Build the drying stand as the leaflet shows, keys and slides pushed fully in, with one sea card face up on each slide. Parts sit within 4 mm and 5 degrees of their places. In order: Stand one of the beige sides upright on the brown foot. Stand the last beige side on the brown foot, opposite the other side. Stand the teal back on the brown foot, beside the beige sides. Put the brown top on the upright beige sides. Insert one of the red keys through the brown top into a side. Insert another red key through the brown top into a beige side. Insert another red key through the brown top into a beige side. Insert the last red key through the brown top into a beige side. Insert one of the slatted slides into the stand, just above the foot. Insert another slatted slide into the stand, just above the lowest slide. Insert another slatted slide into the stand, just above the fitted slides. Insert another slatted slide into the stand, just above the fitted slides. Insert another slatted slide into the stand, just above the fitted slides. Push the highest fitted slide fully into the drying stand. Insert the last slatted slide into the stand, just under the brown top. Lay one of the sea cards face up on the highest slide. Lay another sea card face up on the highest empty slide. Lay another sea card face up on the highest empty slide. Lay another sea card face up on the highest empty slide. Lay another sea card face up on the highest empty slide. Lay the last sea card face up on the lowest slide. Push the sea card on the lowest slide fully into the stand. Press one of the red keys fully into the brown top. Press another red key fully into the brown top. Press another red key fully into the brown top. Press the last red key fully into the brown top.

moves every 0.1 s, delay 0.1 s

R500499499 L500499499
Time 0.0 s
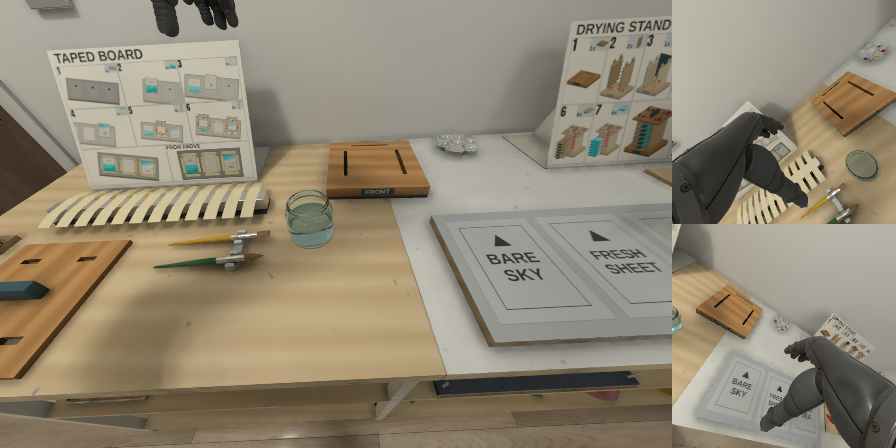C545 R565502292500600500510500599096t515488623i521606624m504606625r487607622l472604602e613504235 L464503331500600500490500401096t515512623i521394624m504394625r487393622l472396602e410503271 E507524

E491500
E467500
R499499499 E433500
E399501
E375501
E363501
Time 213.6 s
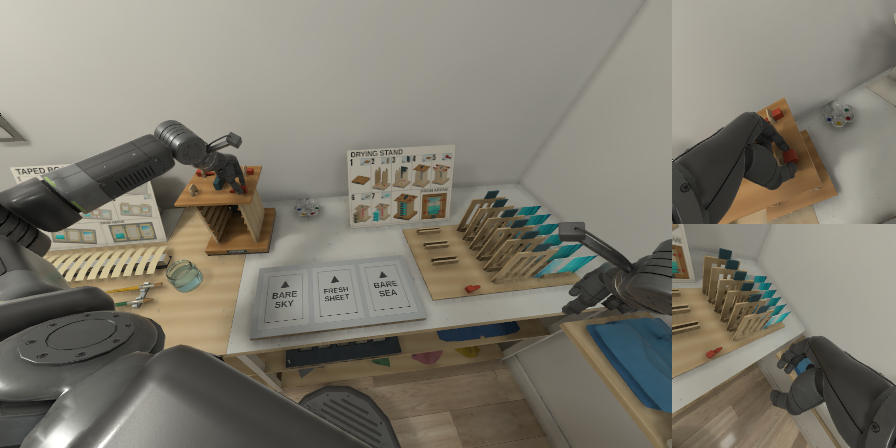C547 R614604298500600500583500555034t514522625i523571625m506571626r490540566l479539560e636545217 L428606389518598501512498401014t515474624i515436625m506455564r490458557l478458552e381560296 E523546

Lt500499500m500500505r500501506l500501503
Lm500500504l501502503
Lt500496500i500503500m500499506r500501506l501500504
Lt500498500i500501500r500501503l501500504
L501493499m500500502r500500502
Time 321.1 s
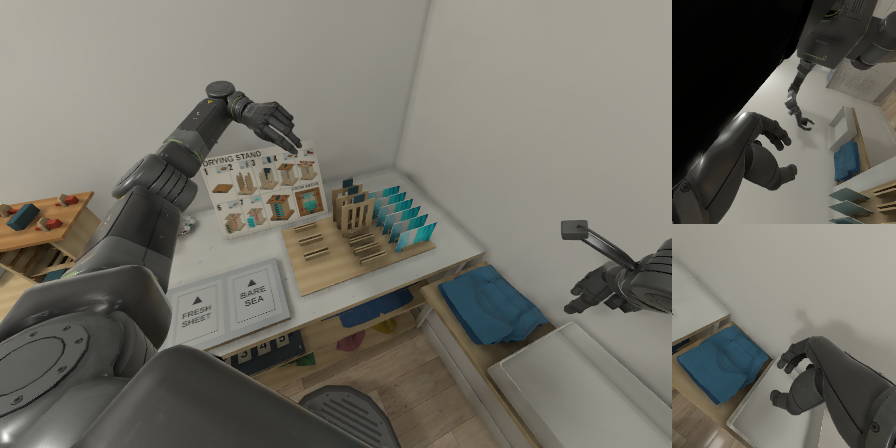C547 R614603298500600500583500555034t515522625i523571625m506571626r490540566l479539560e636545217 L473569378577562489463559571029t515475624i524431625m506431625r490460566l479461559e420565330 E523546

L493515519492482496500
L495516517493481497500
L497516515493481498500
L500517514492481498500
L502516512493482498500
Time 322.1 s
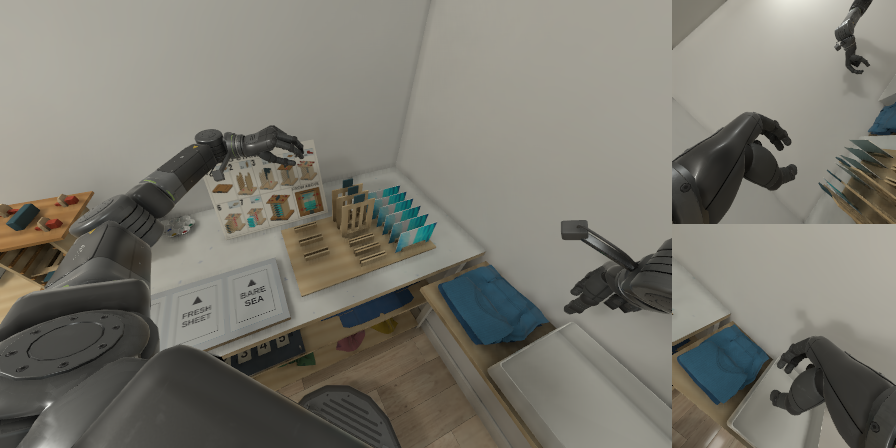C547 R614603298500600500583500555034t515522625i523571625m506571626r490540566l479539560e636545217 L471586395578558524437576517029t515475624i524431626m506431625r490460566l479461559e402577317 E523546

L510513503492481502500
L510512502492481502500
L511511501492482502500
L512511501492482502500
L513510501491482503500
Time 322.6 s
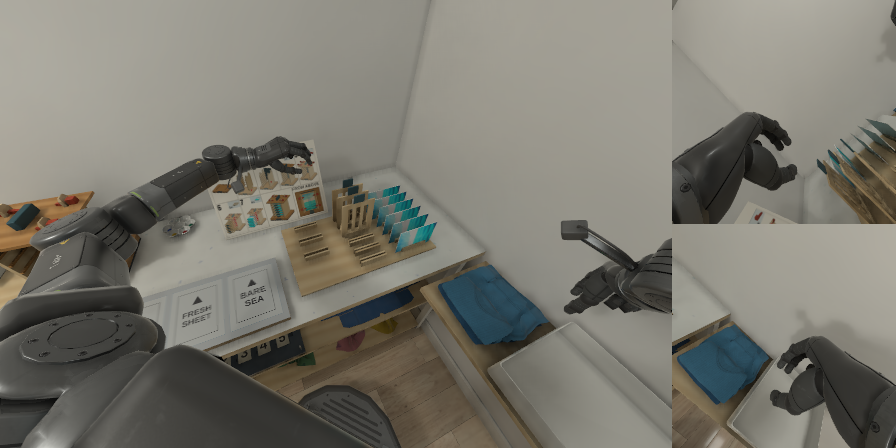C547 R614603298500600500583500555034t515522625i523571625m506571626r490540566l479539560e636545217 L476593398566565538435574485029t515475624i524431626m506431625r490460566l479461559e394577310 E523546

L513510500491482503500
L514507500492483503500
L511506499493486502500
L509503499495490501500
L507503499496492501500
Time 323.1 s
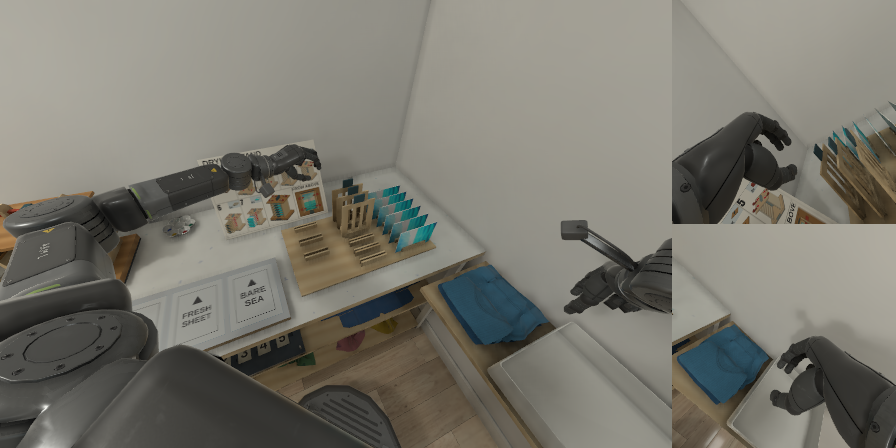C547 R614603298500600500583500555034t515522625i523571625m506571626r490540566l479539560e636545217 L482599399549575545441566454029t515475624i524431626m506431625r490460566l479461559e392566311 E523546

L508502499496492501500
L508503499495491501500
L509504498494489502500
L510505498493488503500e516469513
L512506499491486503500e519475514
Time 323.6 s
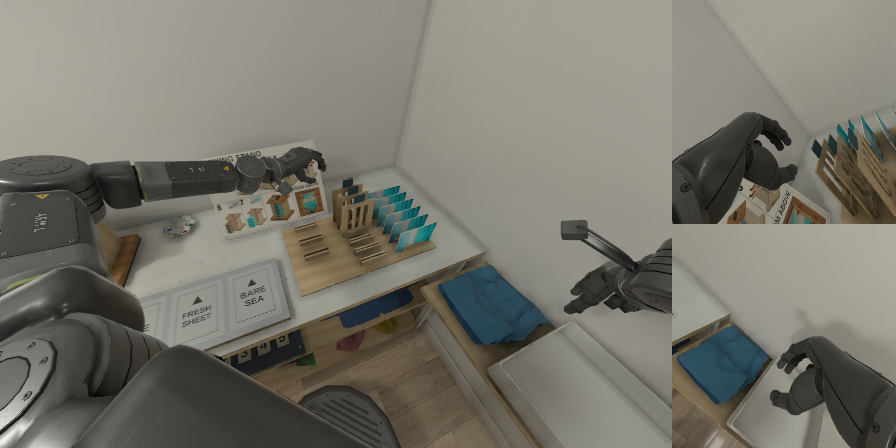C547 R614603298500600500583500555034t515522625i523571625m506571626r490540566l479539560e636544217 L486601399541579545449561439029t515475624i524431626m506431625r490460566l479461559e398550317 E523546

L515507499490484504500e523481516
L517506498490483504500e526485517
L518506497489483503500e528490517
L518505497489483503500e527496516
L519504498490483503500e529498516
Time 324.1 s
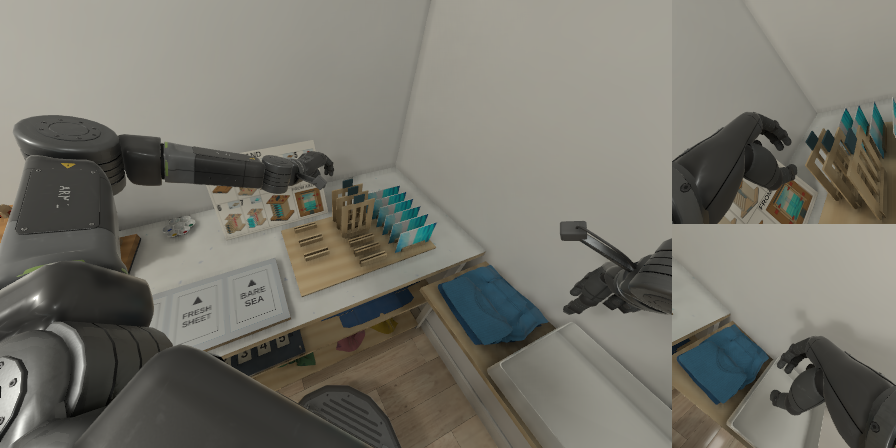C547 R614603298500600500583500555034t515522625i523571625m506571626r490540566l479539560e635545217 L493605398524589539467546417029t515475624i524431626m506431625r490460566l479461559e410544325 E523546

L519504497490483503500e533496516
L519503498489483502500
L519503498489483502500
L520503499490483502500
L520503498490483502500
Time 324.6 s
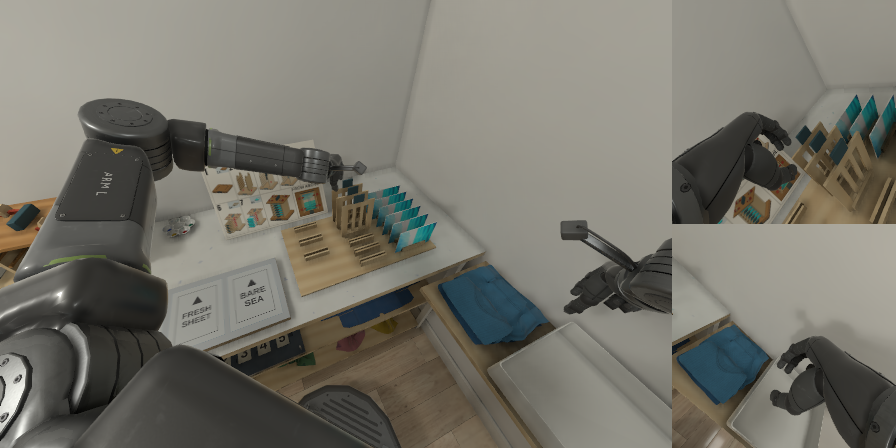C547 R614603298500600500583500555034t515522625i523571625m506571626r490540566l479539560e635545217 L502608397511595528490529405029t515475624i524431626m506431625r490460566l479461559e424542331 E523546

L520502498489483502500
L519502499489483502500
L519502499490483502500e543498504
L519502499491484501500
L518501499491485501500
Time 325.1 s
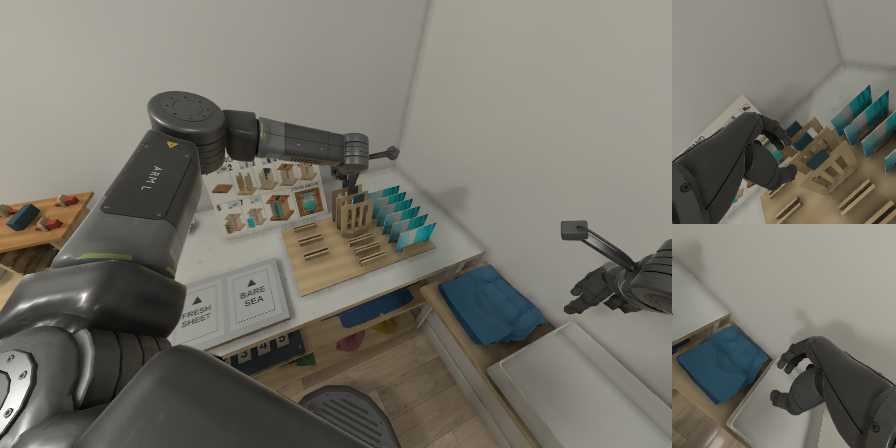C547 R614603298500600500583500555034t515522625i523571625m506571626r490540566l479539560e635545217 L512610397502599511519511402029t515475624i524431626m506431625r490460566l479461559e445541336 E523546

L514501499492488501500
L510500499495491500500
L504500499498495500500
L500499499499498500500
hold
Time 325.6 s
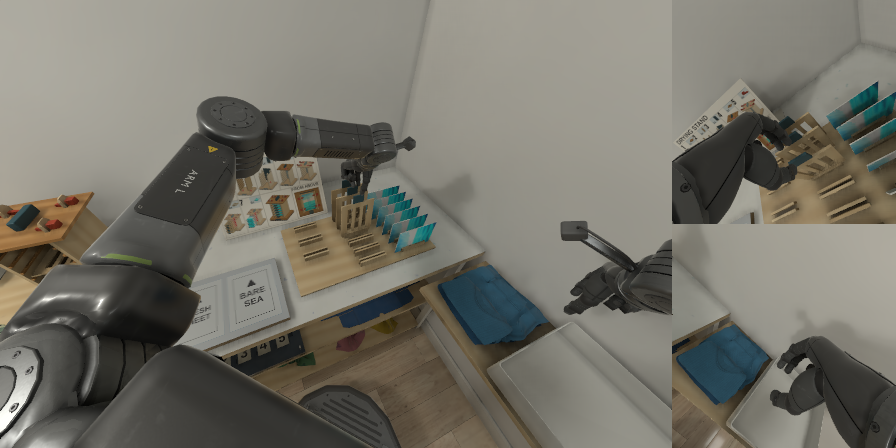C547 R613603298500600500583500555034t515522625i523571625m506571626r490540566l479539560e635545217 L518611396500600500538500407029t515475624i524431626m506431625r490460566l479461559e459543336 E523546

hold
hold
L499504500t500498500i500502500m500502500
L500510500501500500500t500494500i500505500m500505500
L499517500i500505500m500505500
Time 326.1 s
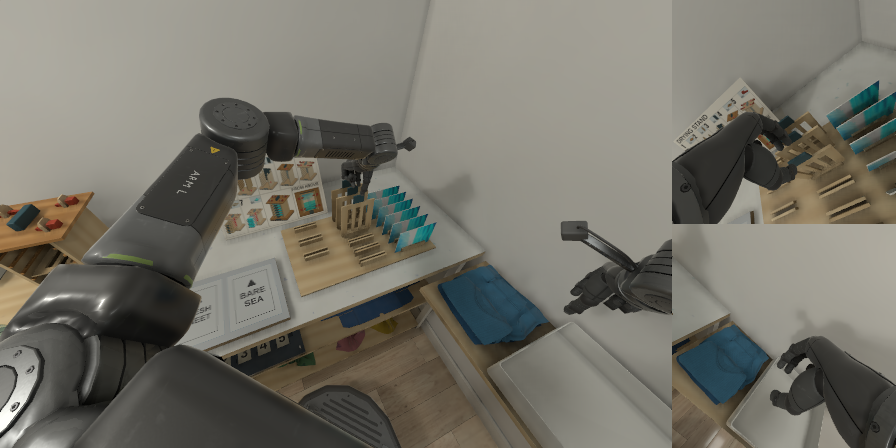C547 R614603298500600500583500555034t515522625i523571625m506571626r490540566l479539560e635545217 L519612396500600500538500408028t515475624i524432626m506432625r490460566l479461559e460544336 E523546

L499521500t500495500i500506500m500505500
L498519499t500496500i500506500m500505500
L499512499t500496500i500506500m500505500
L498505499t500496500i500506500m500505500
Lt500496500i500506500m500505500
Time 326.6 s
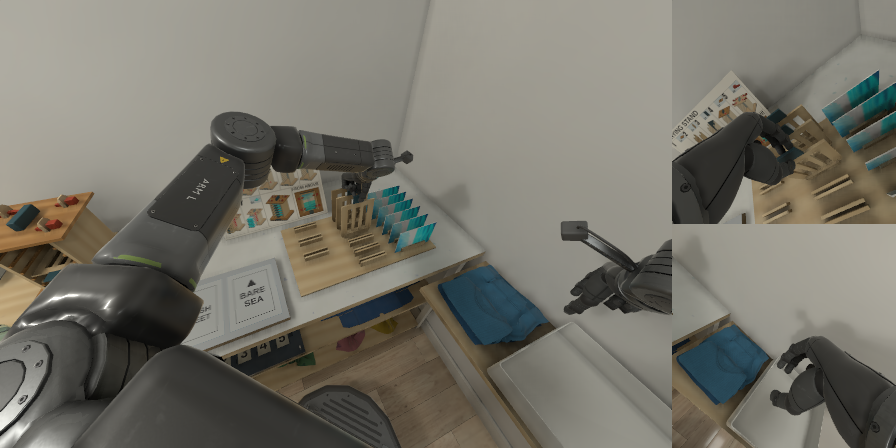C547 R613603298500600500583500555034t515522625i523571625m506571626r490540566l479539560e635545217 L519621396500600500538500408011t515467624i524441626m506440625r490460566l479461559e461549336 E523546

Lt500496500i500506500m500505500
L499499500t500495500i500506500m500505500
Lt500495500m500505500
Lt500495498i499504498m500502498
Lt502485494i497508496m500506496r500500498l500500498
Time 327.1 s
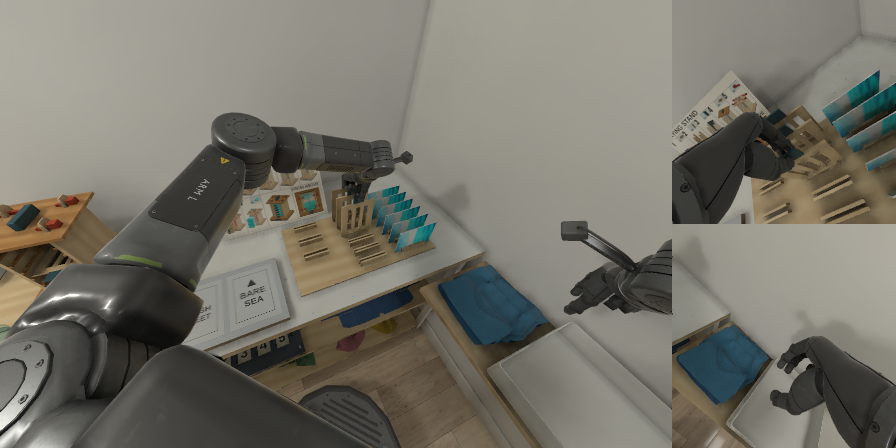C547 R614603298500600500583500555034t515522625i523571625m506571626r490540566l479539560e635545217 L519621396500600501538501408002t515464625i524447627m506446626r490460566l479461559e461549336 E523546

Lt503476489i497512494m499509494r500500497
Lt503475489i497513494m499510495l500500497
Li497514494r500500497
Lm499511495r500500497l501499498
Ll501499498
L498497499r500500497l501499498
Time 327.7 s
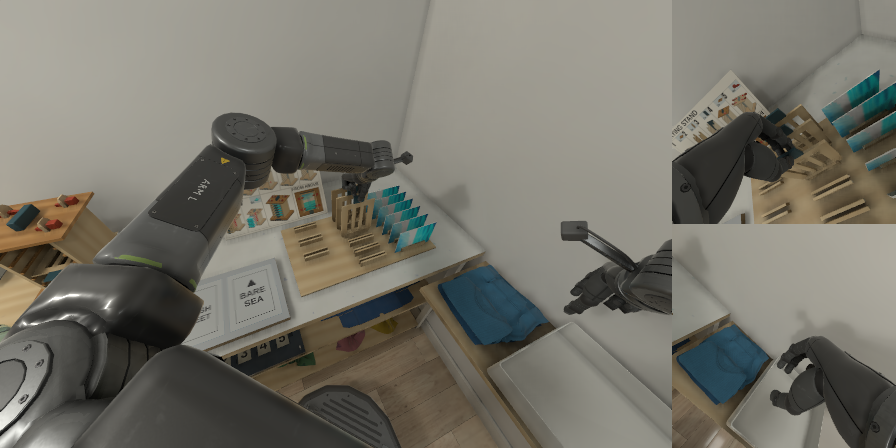C547 R613603298500600500583500555034t515522625i523571625m506571626r490540566l479539560e635545217 L519621396500600500538501408000t515462624i526448626m506447625r490460562l479460556e461549336 E523546

L499489499
L499480499r500499497l500500498e500487499
L498471499
L498469498l500500498
L496478493500500500500
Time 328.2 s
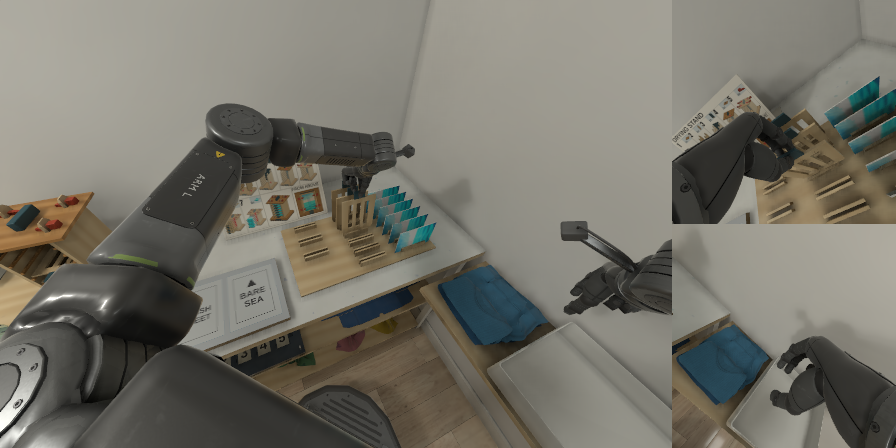C547 R613603298500600500583500555034t515522625i523571625m506571626r490540566l479539560e635545217 L519613396500600501538501408000t515462624i526448625m505447625r490459558l479459553e459544336 E523546

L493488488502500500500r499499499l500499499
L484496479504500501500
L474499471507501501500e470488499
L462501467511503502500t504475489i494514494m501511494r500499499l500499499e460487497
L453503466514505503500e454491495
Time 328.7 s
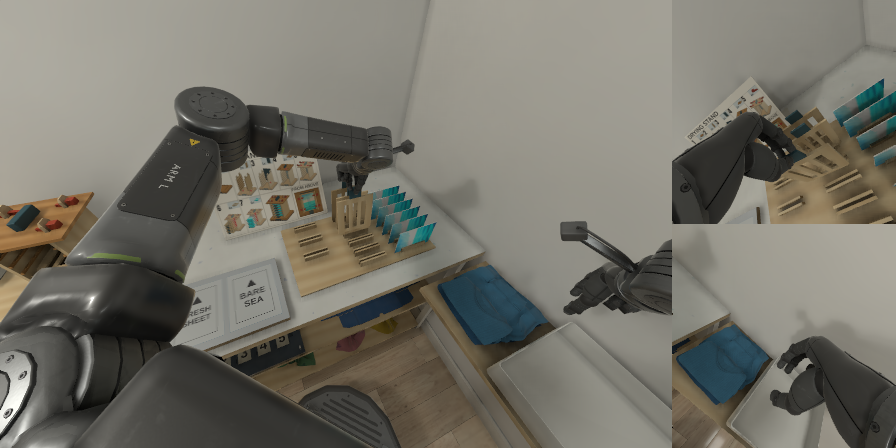C547 R613604297500600500583500555034t515522625i523571625m506571626r490540566l479539560e635545217 L511608387499600509537508408000t514462624i526448625m505447625r490458557l478459552e446538335 E523546

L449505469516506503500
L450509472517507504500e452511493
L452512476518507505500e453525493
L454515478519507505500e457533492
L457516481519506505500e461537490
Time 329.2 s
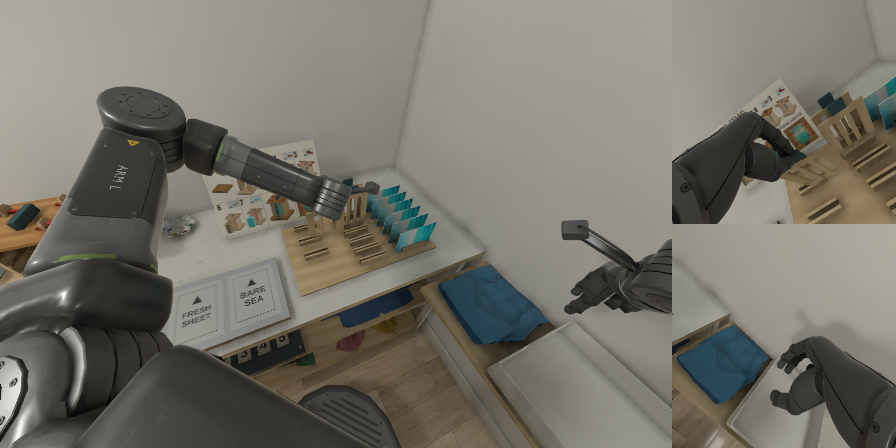C547 R614603298500600500583500555034t515522625i523571625m506571626r490540566l479539560e635544217 L487612374495592539525539411000t514462624i522448626m507447625r490458556l478458551e422544331 E523546

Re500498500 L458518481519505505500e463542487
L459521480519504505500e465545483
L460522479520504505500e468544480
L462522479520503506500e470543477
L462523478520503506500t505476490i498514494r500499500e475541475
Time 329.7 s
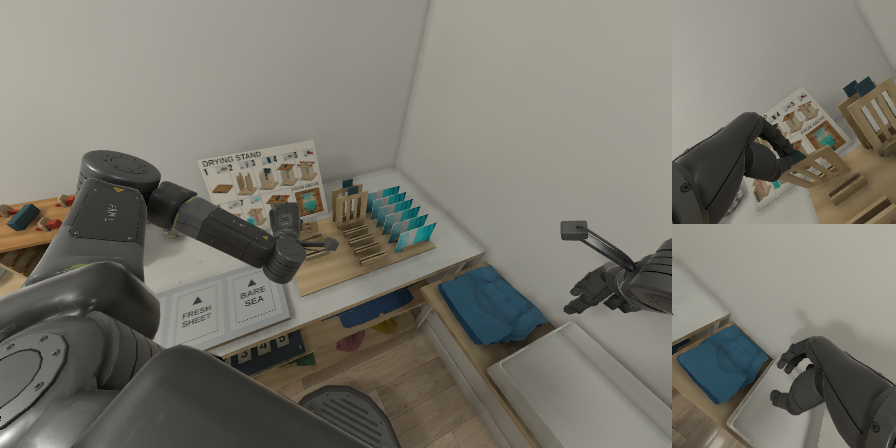C547 R614603298500600500583500555034t515522625i523571625m506571626r490540566l479539560e635544217 L468620365493576565515565426000t514462624i522448626m507447625r490458556l478458551e408562325 E523546

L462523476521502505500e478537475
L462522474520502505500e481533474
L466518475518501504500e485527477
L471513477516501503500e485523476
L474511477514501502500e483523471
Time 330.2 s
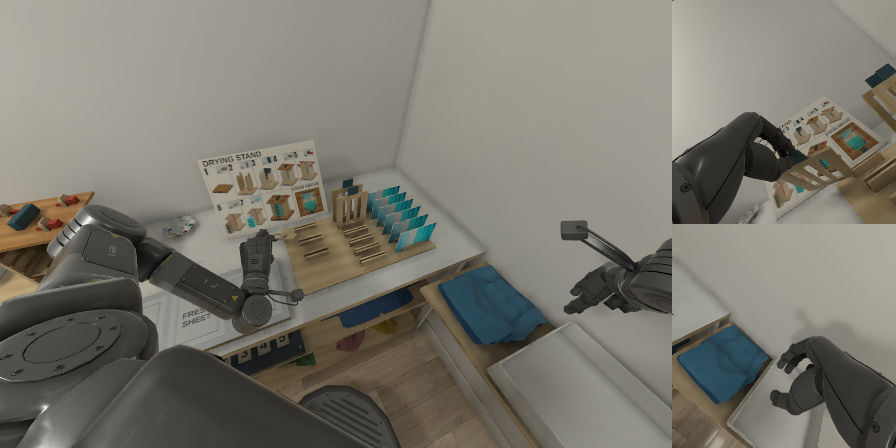C547 R614603298500600500583500555034t515522625i523571625m506571626r490540566l479539560e636544217 L448631353489546588505589454000t515462624i525448626m507446625r490457556l478458551e396582310 E523546

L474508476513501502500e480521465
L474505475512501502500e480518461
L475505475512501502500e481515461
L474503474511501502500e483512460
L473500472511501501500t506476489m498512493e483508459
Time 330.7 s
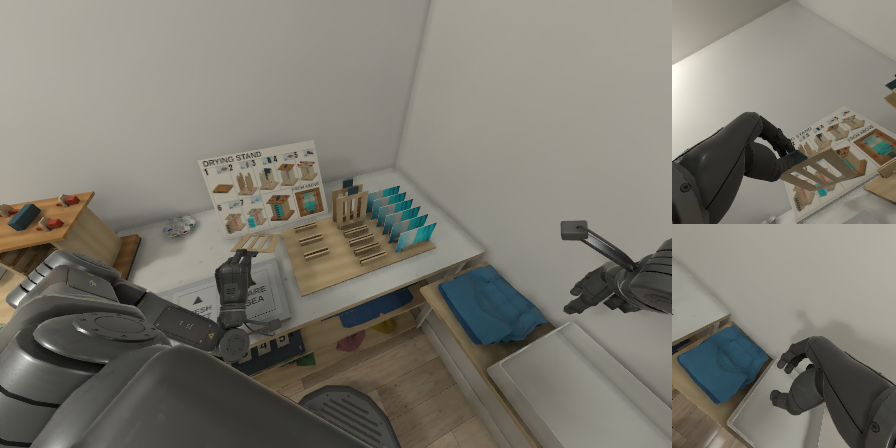C547 R614603298500600500583500555034t515522625i523571625m506571626r490540566l479539560e636544217 L435634341490525596501597475000t515462624i525448626m507446625r490457556l478458551e386590290 E523546

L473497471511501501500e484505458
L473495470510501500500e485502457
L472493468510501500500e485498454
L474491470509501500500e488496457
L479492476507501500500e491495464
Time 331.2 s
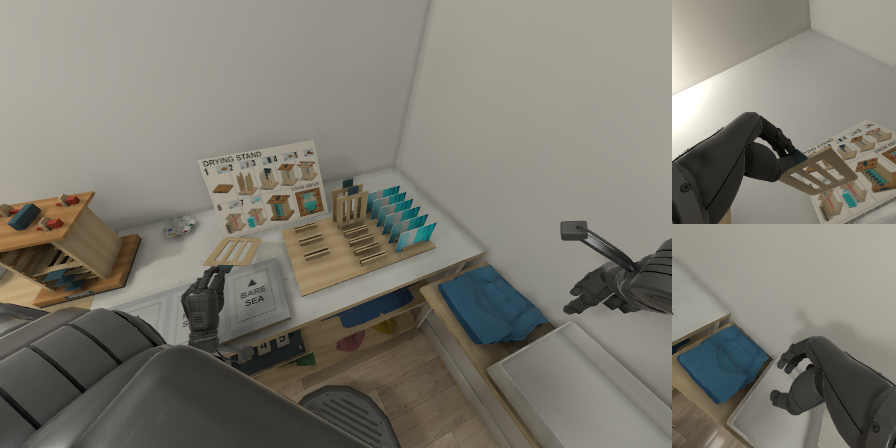C547 R614603298500600500583500555034t515522625i523571625m506571626r490540566l479539560e636544218 L423631327492509599500600491000t515461624i525448626m506446626r490457556l478458551e379591273 E523546

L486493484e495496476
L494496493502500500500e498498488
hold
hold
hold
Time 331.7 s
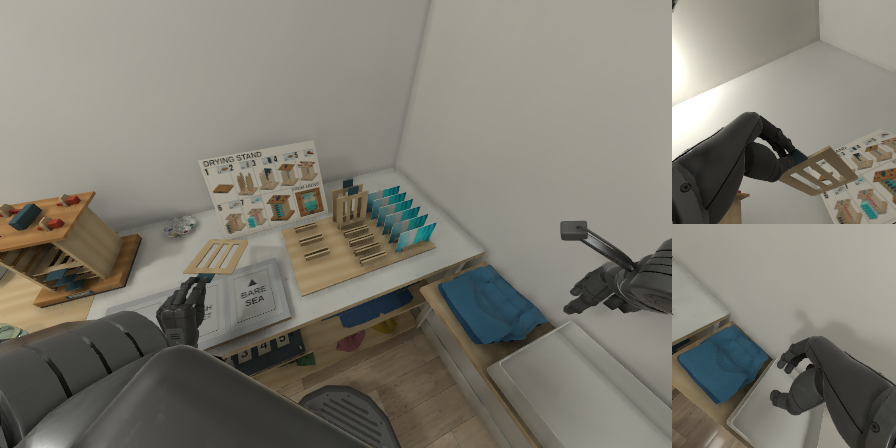C546 R614603298500600500583500555034t515522625i523571625m506571626r490540566l479539560e636544218 L416628320493502600500600498000t515461624i525448626m506446626r490457556l478458551e377589262 E523546

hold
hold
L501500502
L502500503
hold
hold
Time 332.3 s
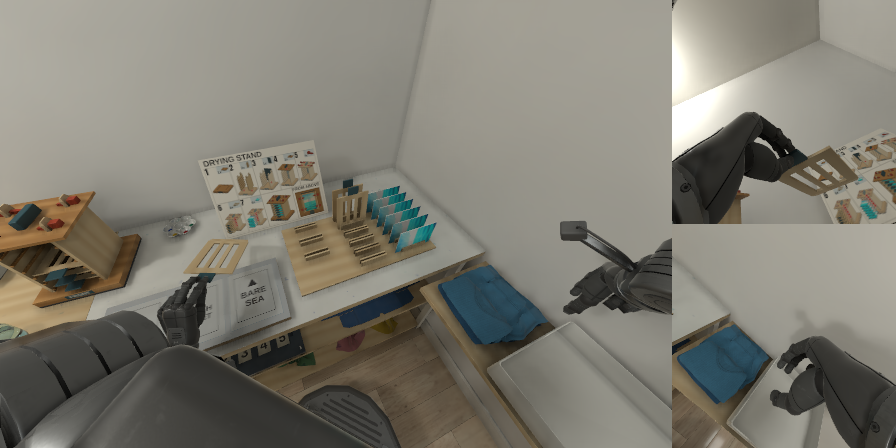C546 R614603298500600500583500555034t515522625i523571625m506571626r490540566l479539560e636544218 L417629320493502600500600498000t515461624i525448626m506446626r490457556l478458551e377589262 E523546

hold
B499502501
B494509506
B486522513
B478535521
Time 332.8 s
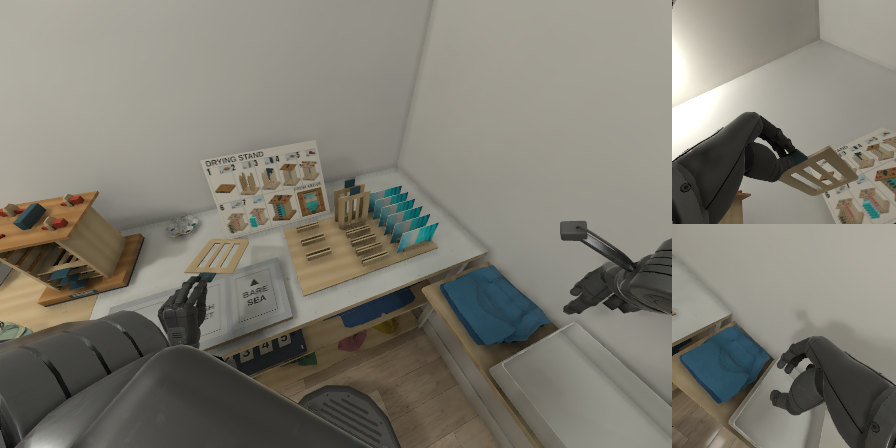C547 R613604298499600500583501555034t515522625i523571625m506571626r490540566l479539560e633544217 L416628320493502600499600497000t515461624i525448626m506446626r490457556l478458551e374589262 E523546

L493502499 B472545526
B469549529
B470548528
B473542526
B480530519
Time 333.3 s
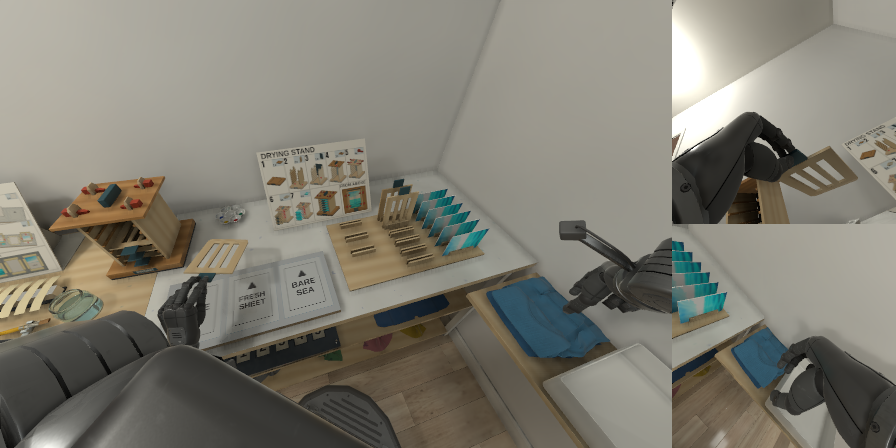C547 R614603298500600500583499555034t515522625i523571625m506571626r490540566l479539560e640544217 L417629320493503600500600498000t515461624i525448626m506446626r490457556l478458551e382589264 E523546

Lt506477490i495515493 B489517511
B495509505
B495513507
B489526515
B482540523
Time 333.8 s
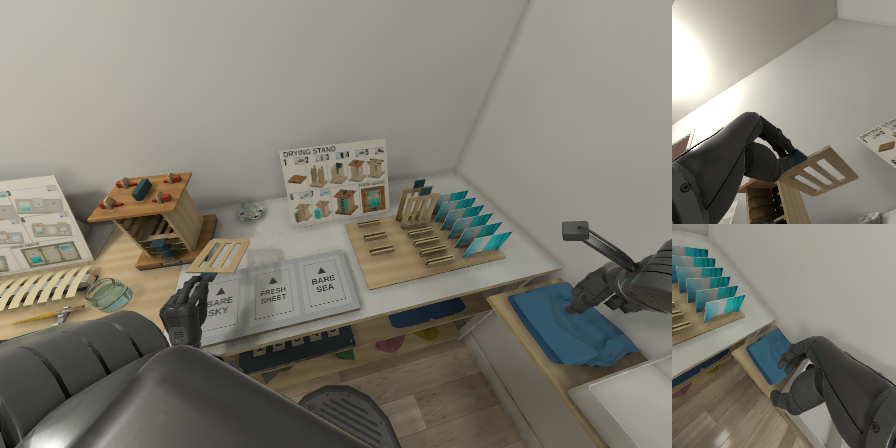C547 R613605298499600500583501555034t515522625i523571625m506571626r490540566l479539560e632544218 L415628320493502600499600498000t515461624i524448626m506446625r490457556l478458551e373589262 E523546

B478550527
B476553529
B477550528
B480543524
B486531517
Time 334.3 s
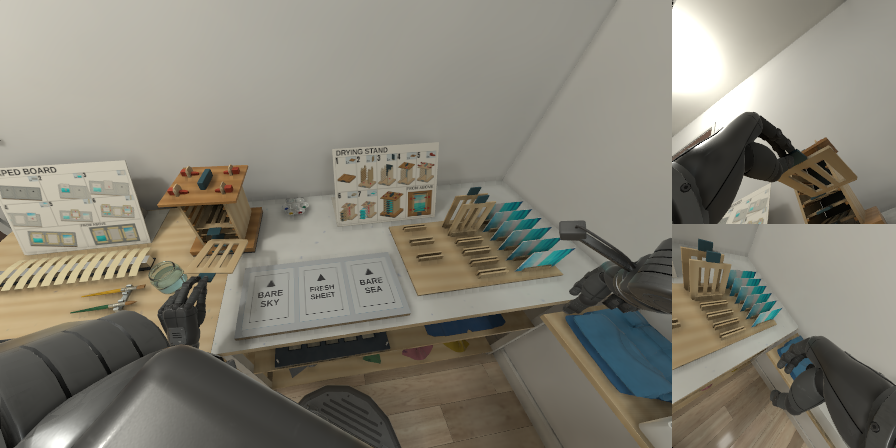C547 R615602298501600500583499555034t515522625i523571625m506571626r490540566l479539560e639544217 L418629320493503600501600498000t515461624i524448626m506446625r490457556l478458551e380589262 E523546

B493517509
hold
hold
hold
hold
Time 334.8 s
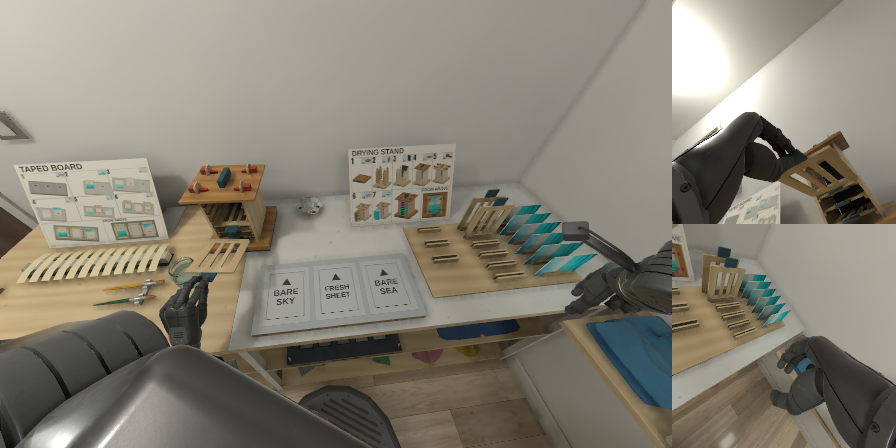C547 R615604298500600500583500555034t515522625i523571625m506571626r490540566l479539560e636545217 L417629320493502600500600498000t515461624i524448626m506446625r490457556l478458551e377589262 E523546

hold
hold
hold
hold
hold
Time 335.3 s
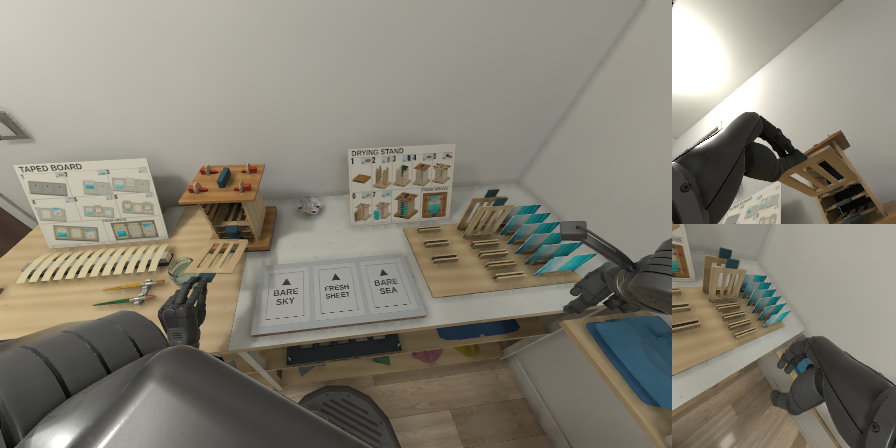C546 R614603298500600500583500555034t515522625i523571625m506571626r490540566l479539560e636544218 L417629320493502600500600498000t515461624i524448626m506446625r490457556l478458551e378589262 E523546

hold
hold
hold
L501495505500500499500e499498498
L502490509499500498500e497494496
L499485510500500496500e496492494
